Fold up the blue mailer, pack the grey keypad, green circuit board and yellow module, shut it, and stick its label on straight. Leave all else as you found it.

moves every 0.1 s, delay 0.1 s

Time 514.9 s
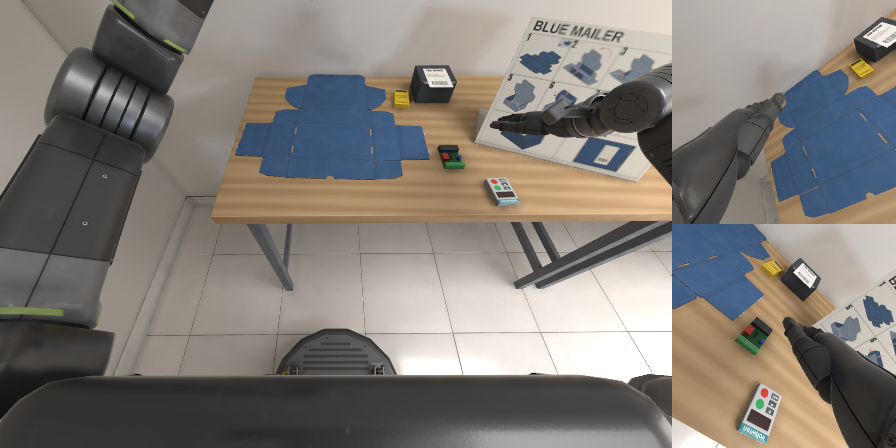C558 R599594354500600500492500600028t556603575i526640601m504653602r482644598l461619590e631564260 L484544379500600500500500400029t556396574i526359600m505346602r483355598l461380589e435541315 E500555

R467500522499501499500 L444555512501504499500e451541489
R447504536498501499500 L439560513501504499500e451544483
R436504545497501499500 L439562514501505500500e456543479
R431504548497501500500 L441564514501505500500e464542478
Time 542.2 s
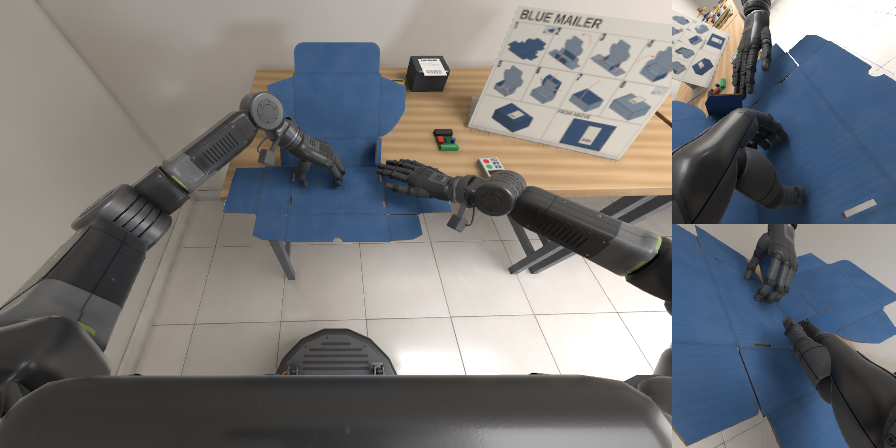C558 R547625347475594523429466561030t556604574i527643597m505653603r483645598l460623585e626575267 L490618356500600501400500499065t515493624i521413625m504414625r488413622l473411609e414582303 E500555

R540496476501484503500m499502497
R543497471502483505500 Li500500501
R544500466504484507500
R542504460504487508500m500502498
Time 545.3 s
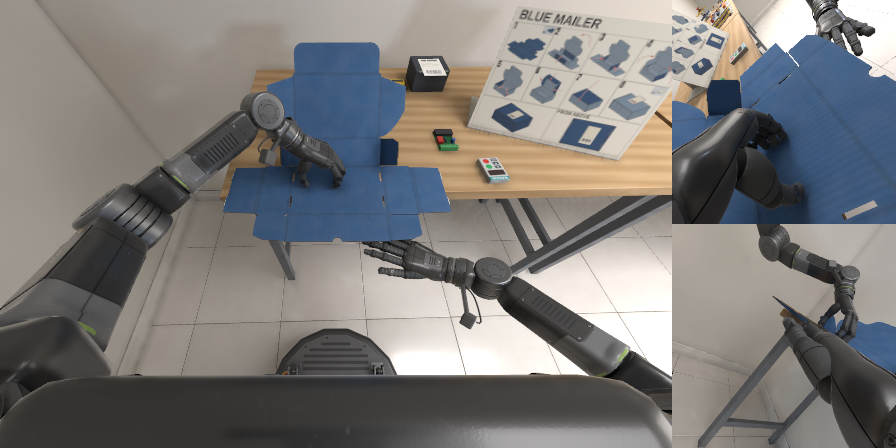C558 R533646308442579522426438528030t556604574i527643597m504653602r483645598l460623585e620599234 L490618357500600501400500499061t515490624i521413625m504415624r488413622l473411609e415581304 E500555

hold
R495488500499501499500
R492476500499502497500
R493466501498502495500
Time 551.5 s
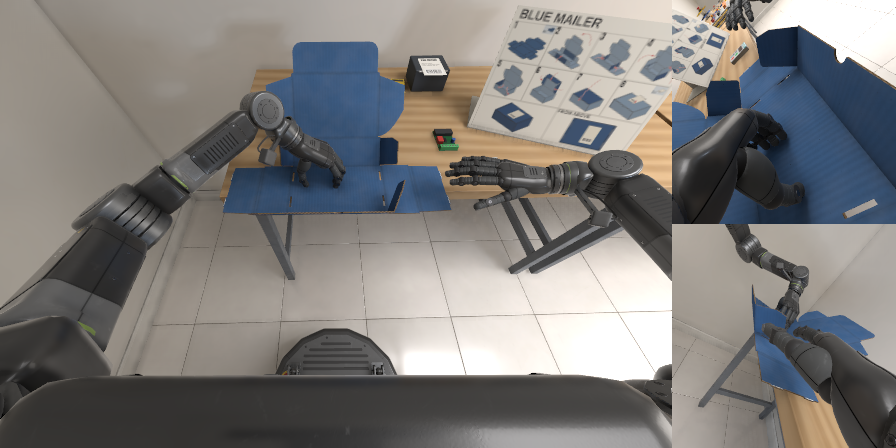C558 R581612338451586513416450521046t577573594i524630610m504638614r483639604l462621588e630576255 L490618357500600501400500499061t515490624i521413625m504414624r488413622l473411609e414581303 E500555

Rt442431520i498482510m500478508r503473514l509485513
Rt460460503i499490504m500487503r502483507l506491507
Rt484482497i500495502
Rt492493498l501499501
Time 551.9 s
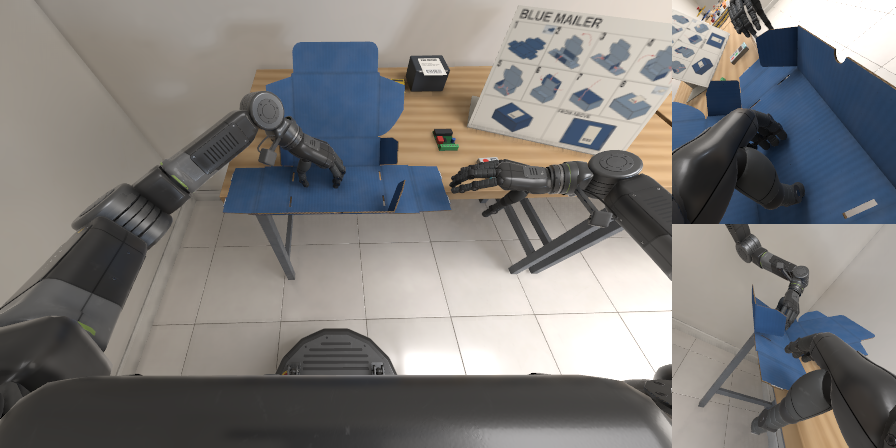C558 R582612338451586512416450521096t522492625i521606624m504608625r487608621l471605602e630576255 L490618357500600501400500499061t515490624i521413625m504414624r488413622l473411609e414581303 E500555

hold
R500501500
R514516498501499506500
R531535495503497514500t499500500
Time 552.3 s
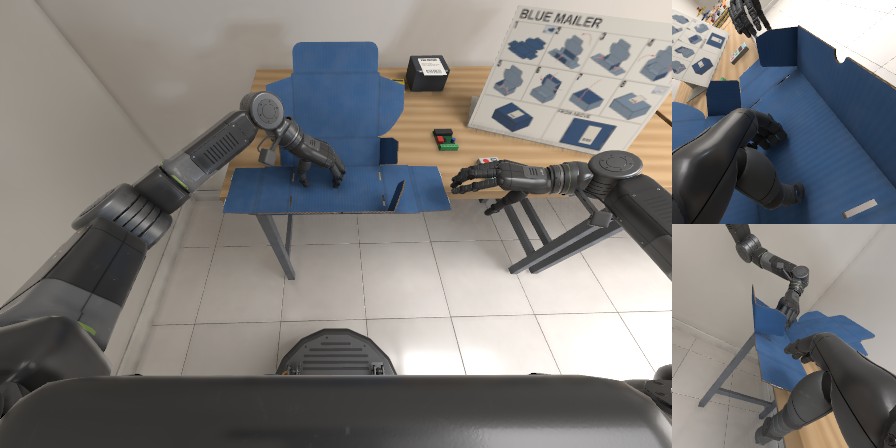C558 R582612337451586513416449520096t516488623i521606624m504607625r488607621l472604602e630576255 L490618357500600501400500499061t515490624i521413625m504414624r488413622l473411609e414581303 E500555

R533549495503496517500
R521550497503496516500
R507548500503497514500
R490547501503497512500
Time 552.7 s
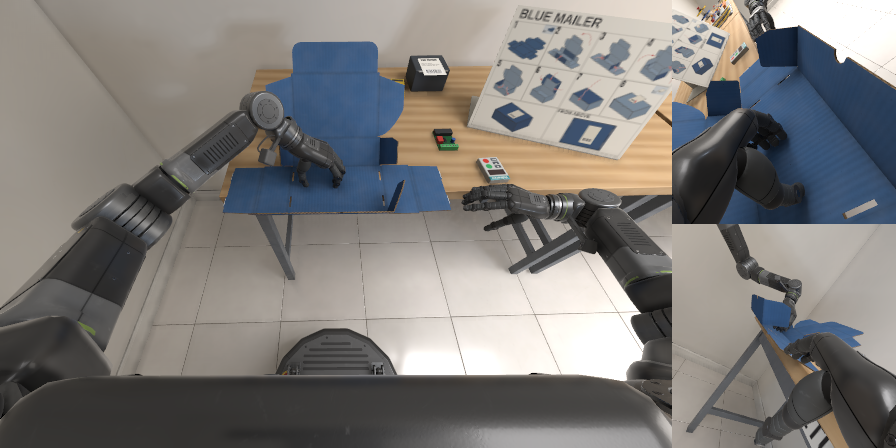C558 R592630336433573513429431514096t515488623i521606624m504607625r488607621l472604602e622588259 L489618357500600501400500499061t515490624i521413625m504415624r488413622l473411609e414581303 E500555

R475543501502496509500
R467529501501497505500e478515514
R469509501
R481488500
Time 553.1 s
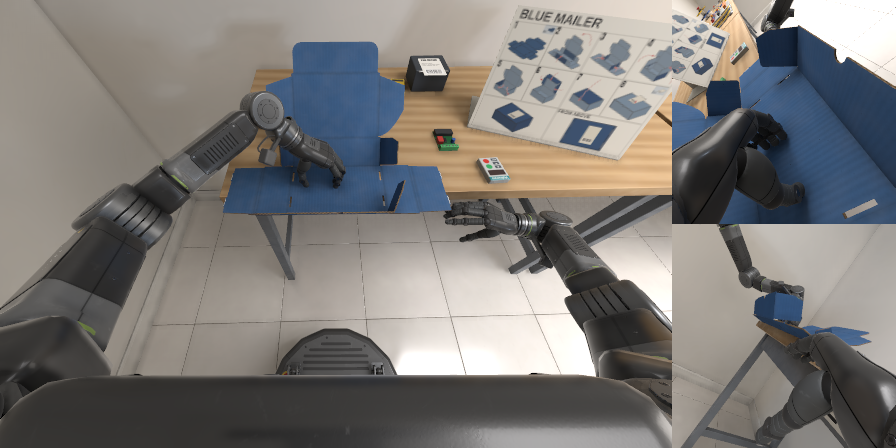C558 R583644336424564513437423510096t515488623i521606624m504607625r488607621l472604602e610598269 L490618356500600501400500499061t516490624i521413625m504414624r488413622l473411609e414581303 E500555

R491476500
R496467500
R495464500e513494484
R492463500
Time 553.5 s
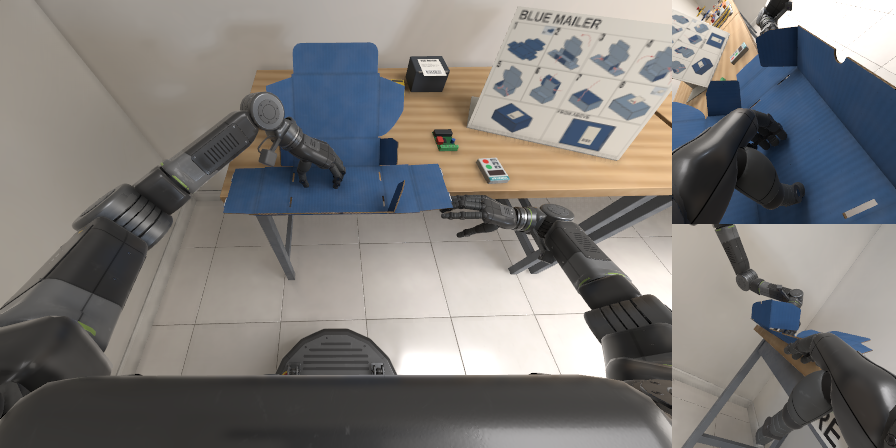C558 R579635336425564513436424510096t515488623i521606624m504606625r488607621l472604602e614597263 L490618357500600501400500499061t515490624i521413625m504414624r488413622l473411609e414581303 E500555

R489462502499499500500
R484461504499498498500
R480459507499497496500
R476460511499496493500m500501501
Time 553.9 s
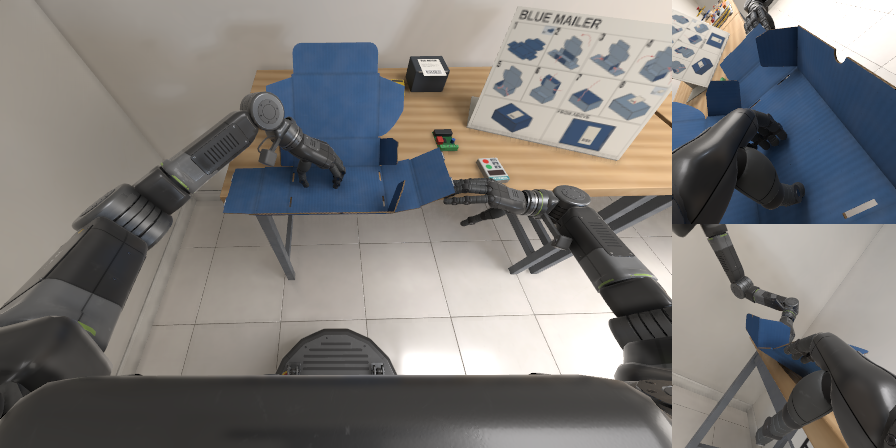C558 R575620337426566511435425509096t515488623i521606624m504606625r488607621l472604602e619594259 L490618357500600501400500499061t515490624i521413625m504414624r488413622l473411609e414581303 E500555

R473459515499496490500t500501500m500499500r500499500
R469460519499495486500i500499500e502480526
R466461521499495483500t500502501i500497501m500498500r500496500l500498501
R462463523499493480500t500505502i500497501m500501500r500495500l500496502
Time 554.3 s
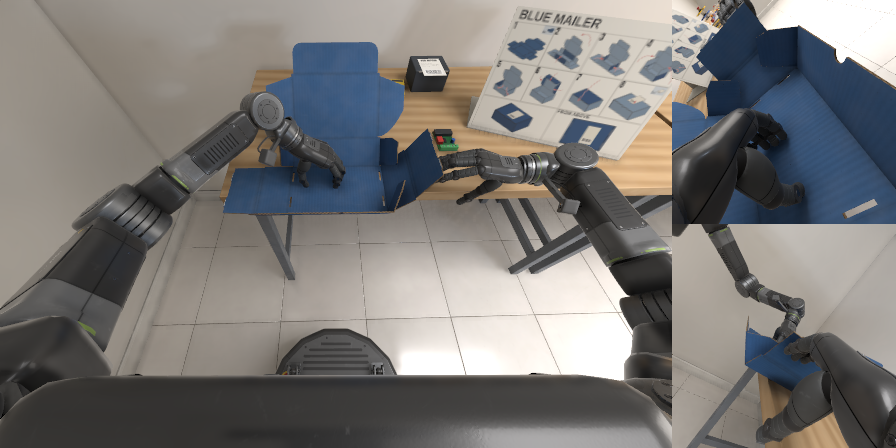C558 R564605342436577505423436506096t515489623i521604625m504603626r488606621l472604602e620588265 L490618357500600501400500499061t515490624i521413625m504414624r488413622l473411609e414581303 E500555

R458465524499493479500t500510502i500495501m500499500r500495500l500496502
R456473522500494480500t500516503i499493502m500498500
R456481518500497481500t500511502r500501500l500501500
R459491513500499484500r500501500
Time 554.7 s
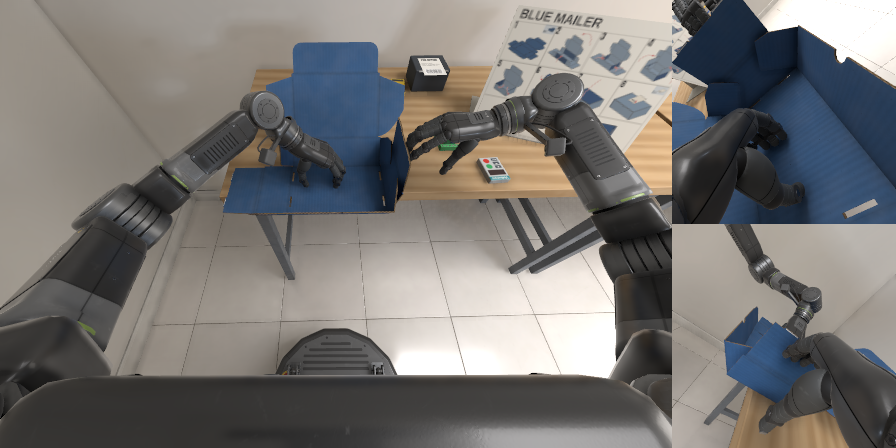C558 R550593350459591500409459499083t515501626i521598627m504601626r488600621l472600605e614579282 L490618356500600501400500499061t515490624i521413625m504414624r488413622l473411609e414581303 E500555

R463498509500500486500t500489498i500504499m499501499
R468506504501500489500m499502499e485493516
R476509501501500492500e491496509
R498504500500500498500t500497499i500503499
